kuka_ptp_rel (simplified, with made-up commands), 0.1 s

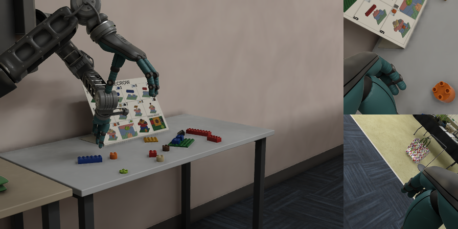R joints 44 47 -22 112 46 -97 31, 563 -298 1137, 0 0 -100, 100 0 0, 96, tips 15 -12 123, 21 106 124, 4 106 125, -13 107 122. L joints -9 63 -37 128 41 -115 165, 196 358 809, -17 -9 -98, 45 -90 0, 44, tips 15 -17 124, 23 -76 125, 6 -76 125, -10 -40 66. Torso joints 401. Base. Camera 936 -1368 1308, -24 95 -20, 97 25 0

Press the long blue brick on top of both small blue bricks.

R: PTP_REL {A1 -0.16, A2 0.06, A3 0.03, A4 0.12, A5 0.00, A6 0.04, A7 0.06}
L: PTP_REL {A1 0.31, A2 -0.69, A3 -1.69, A4 0.48, A5 0.86, A6 0.29, A7 2.28}
L: GRIP(44.2)
